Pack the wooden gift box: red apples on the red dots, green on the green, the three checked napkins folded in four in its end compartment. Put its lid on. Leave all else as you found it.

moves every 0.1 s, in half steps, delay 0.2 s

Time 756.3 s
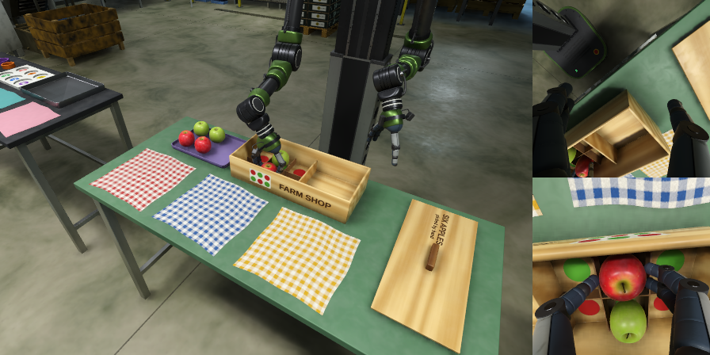C540 R506677478500600500415500552062t500461645i512540647m488540647e523603565 L605652475500600500525500403126t500575645i512426647m488426647e648602564

hold
hold
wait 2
R501492502
R501482502
R499464503
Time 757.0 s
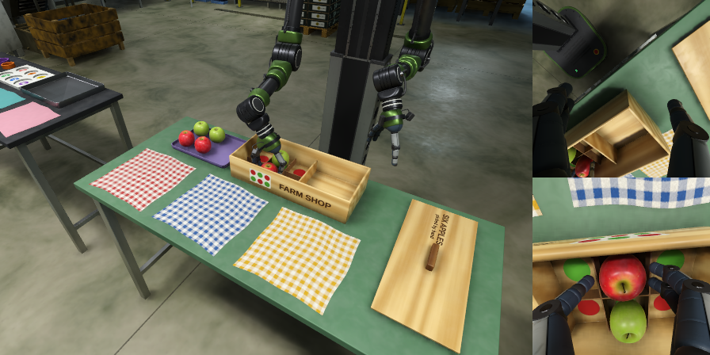C540 R506676478500600500415500552075t500453645i512546647m488545647e523603565 L605652475500600500525500403126t500575645i512426647m488426647e648602563

R499446503
R499426503
R497412506m500501500
R481414524500506500500
R462428547499514498500t500498501i500501500m500502500
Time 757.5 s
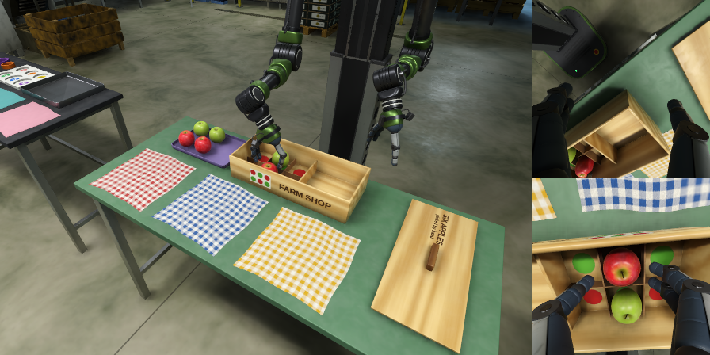C540 R505666478500600500415500552075t500453645i512546647m488545647e524604567 L605652475500600500525500403126t500575645i512426647m488426647e648602563

R443454571497522499500t500498501
R429478585497526499500t500498500i500502500
R423494593497528499500
R419498595496528497500i500502500m500502500
R419500595496528497500t500499500
